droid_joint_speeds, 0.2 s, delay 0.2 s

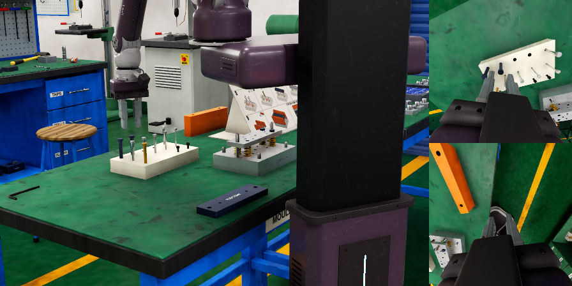R joints 45 35 31 94 1 19 -7, 329 -453 179, 1 0 -100, -63 -78 -1, 26. L joints 10 52 28 72 0 27 -10, 498 268 126, 0 0 -100, 1 -100 0, 28. Torso joints 900. Base. Camera -1123 713 487, 89 -38 -25, -40 -92 -2

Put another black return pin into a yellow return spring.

[0.00, 0.00, 0.00, 0.00, 0.00, 0.00, -0.01, 0.73, 0.00, 0.15, 0.00, -0.10, 0.00, -0.06, 0.00, 0.71, 0.000, 0.000, 0.000, 0.00]
